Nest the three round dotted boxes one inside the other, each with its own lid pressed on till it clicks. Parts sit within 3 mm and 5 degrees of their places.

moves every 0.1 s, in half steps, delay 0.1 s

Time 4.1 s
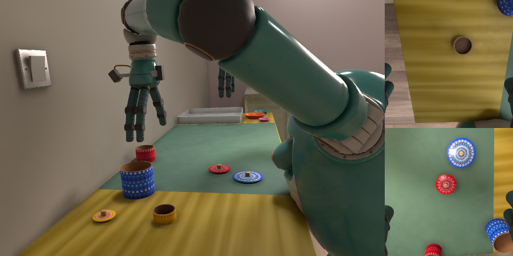C513 R528526493500600500472500404126t500425646i512574647m488574647e572481551 L474535408500600500527500596126t500575645i512426647m488426647e509489343

hold
B500500504
B499500514
B498500528
B497499542
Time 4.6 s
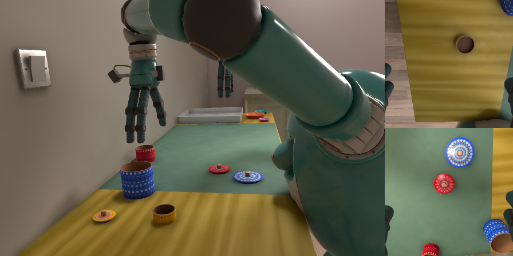C513 R527526492500600500474500403126t500425646i512574647m488574647e570481551 L474535406500600500526500597126t500575645i512426647m488426647e510489342

B496499554
B495499564
B494499570
B494499574
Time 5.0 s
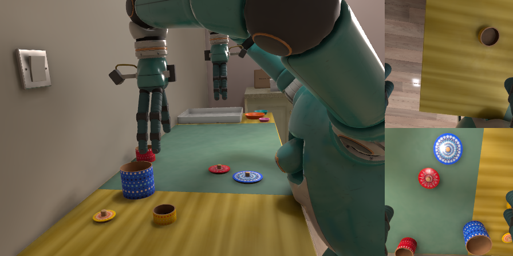C513 R519526478500600500492500400126t500425646i512574647m488574647e554481545 L483535384500600500508500600126t500575645i512426647m488426647e527489329

B494499574
B495498572
B495498568
B495499560
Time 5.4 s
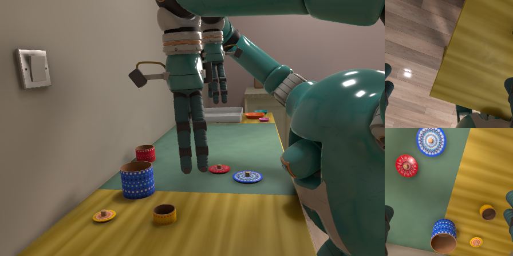C513 R514526459500600500514500401126t500425646i512574647m488574647e533481532 L499535360500600500486500599126t500575645i512426647m488426647e554489316

B496500550
B497500537
B499499523
B500499510
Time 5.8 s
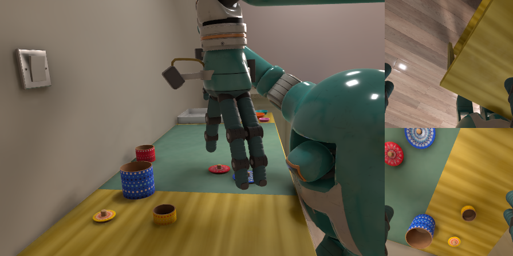C513 R513526447500600501527500404126t500425646i512574647m488574647e520481521 L512535347500600500472500596126t500575645i512426647m488426647e574489310

hold
hold
hold
hold
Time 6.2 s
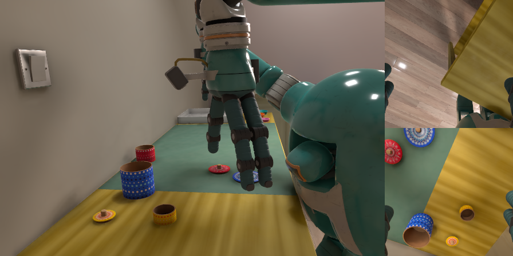C513 R512526447500600500528500404126t500425646i512574647m488574647e519481520 L512535347500600500472500596126t500575645i512426647m488426647e576489310

hold
hold
R485514495t500508500i500492500m500492500
R468530489t500512500i500488500m500488500
R445548485t500511500i500489500m500489500
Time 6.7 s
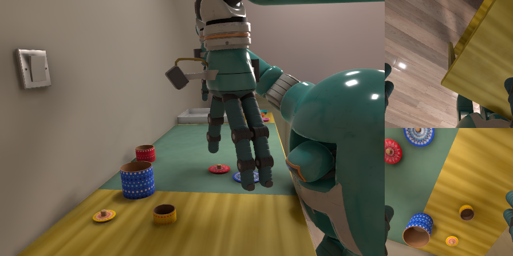C513 R511527447500600500528500404126t500427646i512572647m488572647e518482519 L512535347500600500472500596126t500575645i512426647m488426647e576489310

R428556481498500501500t500509499i500490499m500490499
R418560476t500507500i500489500m500489500e470524477
R415560475497500499500t500506500i500489500m500489500e470522473
R413560474t500506500i500488500m500488500
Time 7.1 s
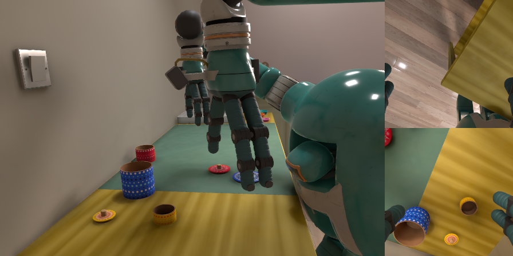C513 R497538443501600500528500404099t500440646i512557647m488557647e512487515 L512535347500600500472500596126t500575645i512426647m488426647e576489310

R413558474498500501500t500507500i500489500m500489500
R411560475t500507500i500489500m500489500
R411558475496500501500t500508500i500488500m500488500e470530460
R413556474t500508500i500488500m500488500
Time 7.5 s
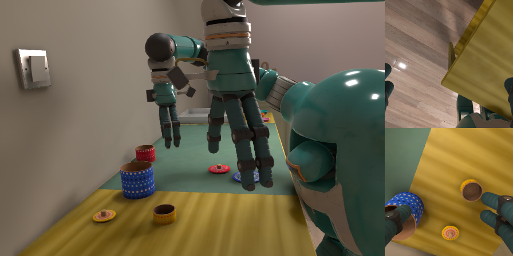C513 R478551437502600499528498404079t500448646i512544647m488544647e504493507 L512535347500600500472500596126t500575645i512426647m488426647e576489310

R410556473t500509500i500488500m500488500
R411558475498500501500t500509500i500488500m500488500
R410556473t500509500i500488500m500488500
R413556474496500501500t500512500i500487500m500487500e477544434
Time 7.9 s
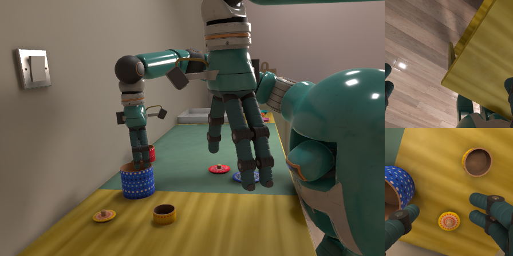C513 R459564432502600497528497404055t500458646i512530647m488530647e497502496 L512535347500600500472500596126t500575645i512426647m488426647e576489310

R414556473t500512500i500494500m500494500
R420554475t500512500i500494500m500494500
R427552477t500513500
R446546482498500501500t500503499i500496499m500496499
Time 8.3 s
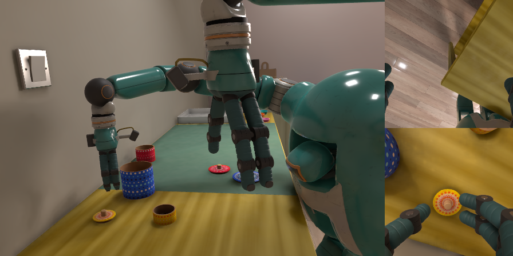C513 R440576426502600496528495404031t500471646i512520647m488520647e493513481 L512535347500600500472500596126t500575645i512426647m488426647e576489310

R468534489t500509497i500492497m500492497
R483518496t500502499i500499499m500499499
Rt500509498i500496499m500496499
Rt500511497i500494498m500494498
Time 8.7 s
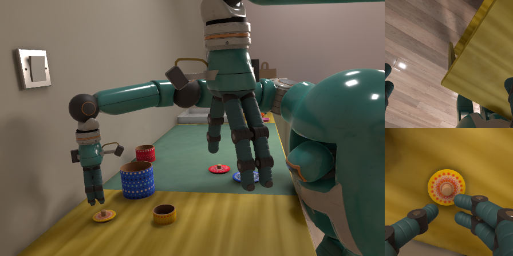C513 R432583424502600495528495404016t500480644i512513645m488513645e493522469 L512535346500600500472500596126t500575645i512426647m488426647e576489310

Rt500511497i500493498m500493498
R500500500t500497502i500505502m500505502
R504506499
R506514500t500492503
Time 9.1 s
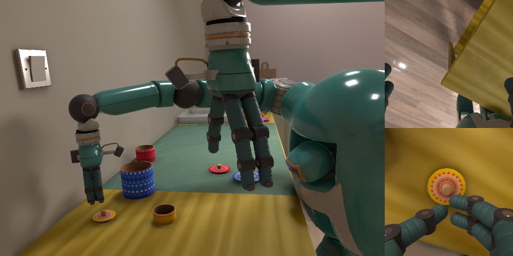C513 R432584424502600495528495404003t500489642i512509644m488509644e493522469 L512535347500600500472500596126t500575645i512426647m488426647e576489310

R508522499
R506526500
R502526499i500501500m500501500
R500522500
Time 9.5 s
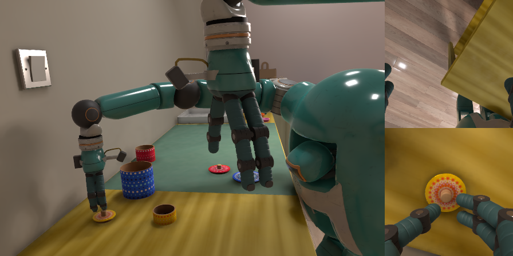C513 R433588424502600495528495404018t500482645i512517647m488517647e492524471 L512535347500600500472500596126t500575645i512426647m488426647e576489310

R500518500
R500514500
hold
hold
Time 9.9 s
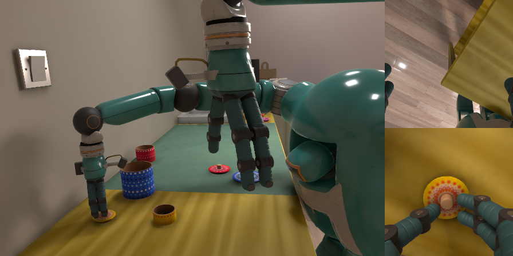C513 R433592424502600495528495404019t500482645i512517647m488517647e492526471 L512535347500600500472500596126t500575645i512426647m488426647e576489310

hold
R500500500t500505500i500494500m500494500
R500502500
hold
R500502500t500505500i500494499m500494499
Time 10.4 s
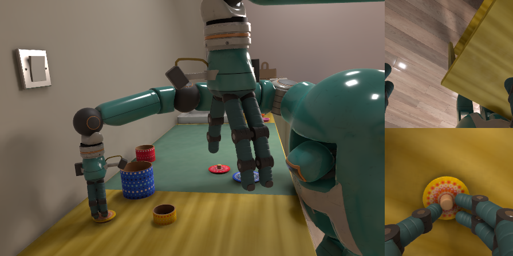C513 R433592424502600495528495404012t500485645i512514647m488514647e492526471 L512535347500600500472500596126t500575645i512426647m488426647e576489310

R502502499t500499500i500499500m500494500
Rt500499500
R500502500m500495500
Rt500504499i500497499m500499499
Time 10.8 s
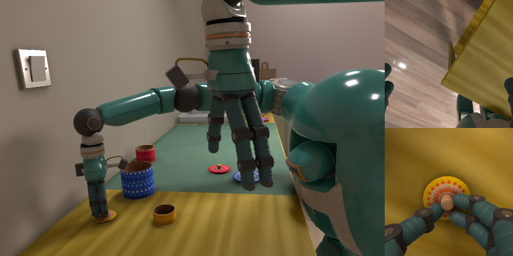C513 R434592424502600495528495404008t500485646i512513647m488508647e492526472 L512535347500600500472500596126t500575645i512426647m488426647e576489310

Rt500507498i500494498m500498498
Rt500510497i500492497m500496498
Ri500491497m500496498
Ri500490496
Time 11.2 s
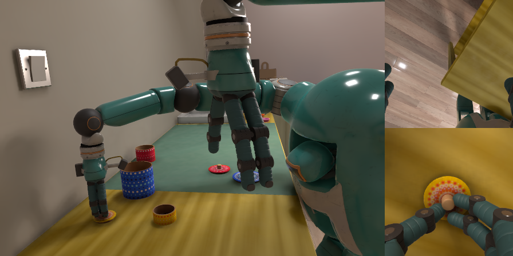C513 R434593424502600495528495404004t500488645i512513647m488505645e492526471 L512535347500600500472500596126t500575645i512426647m488426647e576489310

R500498500
R506486500e501480508
R514470499
R537462496
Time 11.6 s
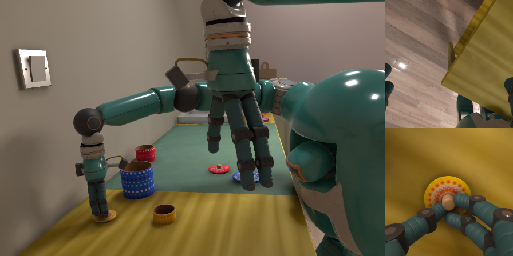C513 R434592424502600495528495404001t500489645i512513647m488502644e492525472 L512535347500600500472500596126t500575645i512426647m488426647e576489310

R561462491
R578464491498500501500
R586468490
R590474489499500498500e512458542
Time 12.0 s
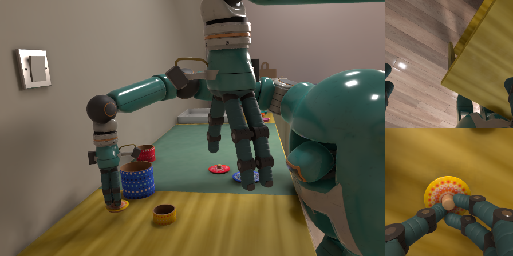C513 R445584422501600495528495404001t500489645i512513647m488502644e492515482 L512535347500600500472500596126t500575645i512426647m488426647e576489310

R592480488e512462532
R584486489499500498500e510472526
R574498491e507482519
R553502492e504490511
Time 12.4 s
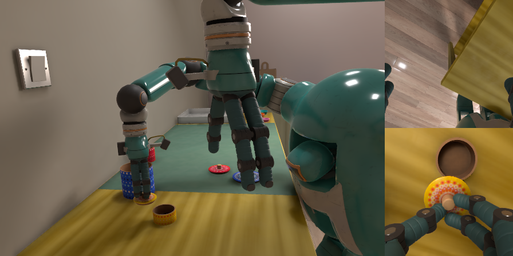C513 R465579420501600494528494404001t500489645i512513647m488502644e495507490 L512535346500600500472500596126t500575645i512426647m488426647e576489310

R533512496499500498500e501496504
R514512499
R504502499499500498500
hold
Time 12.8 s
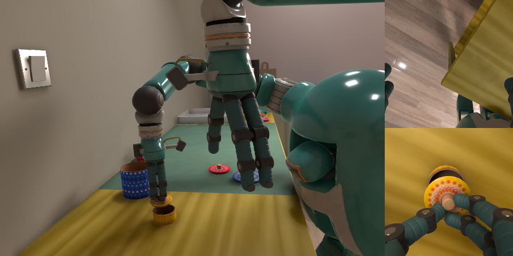C513 R473581419501600493528493404001t500489645i512513647m488502644e495506491 L512535347500600500472500596126t500575645i512426647m488426647e576489310

R500500500
R500502500
R503506501
R505512502
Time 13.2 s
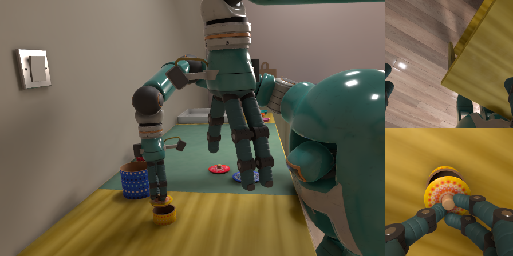C513 R473581418502600493528493404001t500489645i512513647m488502644e495506491 L512535347500600500472500596126t500575645i512426647m488426647e576489310

R505516502
R505518502
R503518501
R500516500
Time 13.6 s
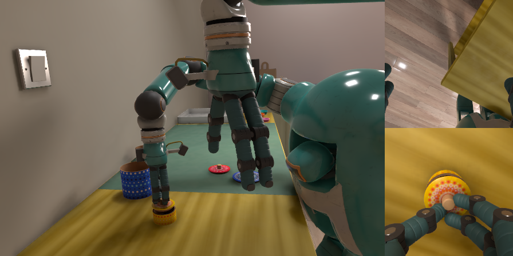C513 R474584419502600493528493404001t500489645i512513647m488502644e495507492 L512535347500600500472500596126t500575645i512426647m488426647e576489310

R500512500
R500510500
R500510500
R500512500
